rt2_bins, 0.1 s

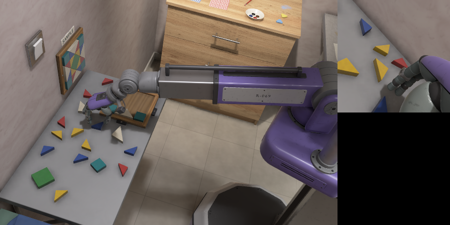R 704 347 49, -1 0 -100, 88 48 0, 42, tips 15 19 122, 23 76 123, 6 77 123, -8 31 78, -18 32 70. Base. Camera 115 1016 1071, 29 -62 -73, -84 -53 12

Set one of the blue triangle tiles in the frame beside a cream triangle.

0 129 128 122 128 127 124 140 128 128 128 128 128 128 128 128 128 128 128 128 128 128 128 128 128 128
